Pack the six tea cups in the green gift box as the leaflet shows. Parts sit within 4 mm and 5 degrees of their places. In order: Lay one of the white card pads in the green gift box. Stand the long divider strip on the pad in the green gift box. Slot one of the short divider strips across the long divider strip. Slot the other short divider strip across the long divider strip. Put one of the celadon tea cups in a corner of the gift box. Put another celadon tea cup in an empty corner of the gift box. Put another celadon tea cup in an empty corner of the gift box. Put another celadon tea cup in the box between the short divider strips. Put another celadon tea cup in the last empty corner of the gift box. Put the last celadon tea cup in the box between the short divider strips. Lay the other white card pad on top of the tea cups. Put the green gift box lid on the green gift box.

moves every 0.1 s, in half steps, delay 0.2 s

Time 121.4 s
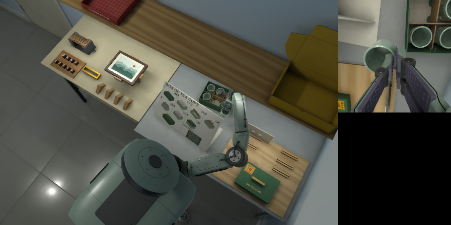C567 R553897425492600498547506588003e552847337

R464506591503500492500e473504584
R470502573e475504569
R480502551
R490502527
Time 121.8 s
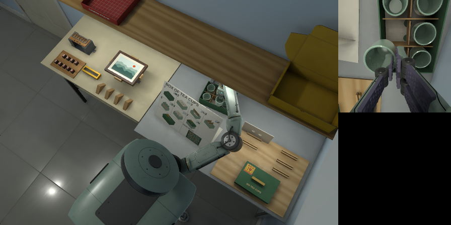C567 R546898445499600499548502588003e547847356

hold
hold
hold
hold
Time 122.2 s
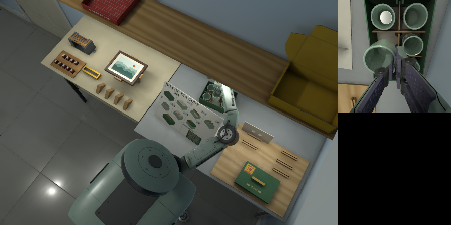C567 R543899452500600500548500588003e544848363

R501524498
R499548497499500502500
R501568498497500501500
R500568500497500501500e508526503
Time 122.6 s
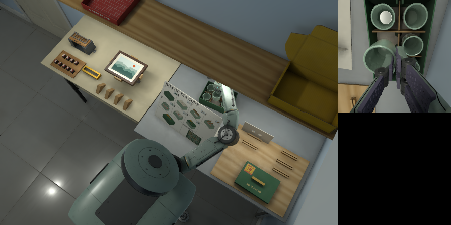C567 R543900452500600500547500588003e545849362

R498562499e507522504
R501550498499500502500e506520502
R501538498
R500528500
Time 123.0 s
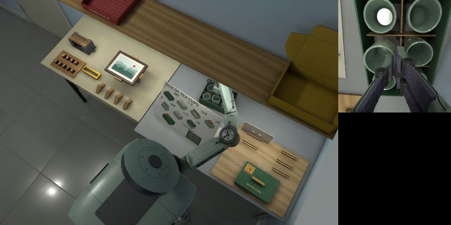C567 R543913452499600498547502588003e547854363

R500514500
R500506500
hold
hold
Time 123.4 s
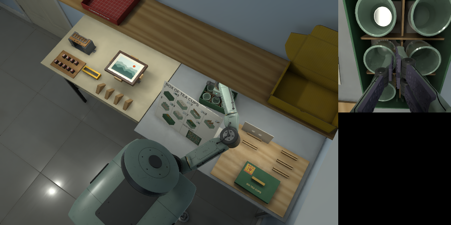C567 R543920452499600498547503588003e548857363

R500500500500500500510
R500500500500500500504
R500482500500500500524
R500452500
R512430484505502496500
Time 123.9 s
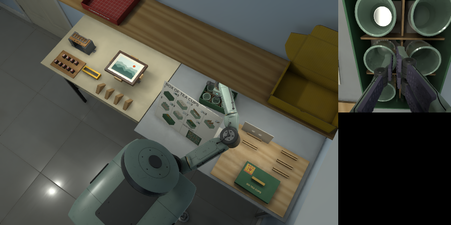C567 R543920452499600498547503588008e548858363

R534428453516504489500
R557438425524504484500e537480379
R567450412527504484500e535490359
R567462412526504486500e523494363
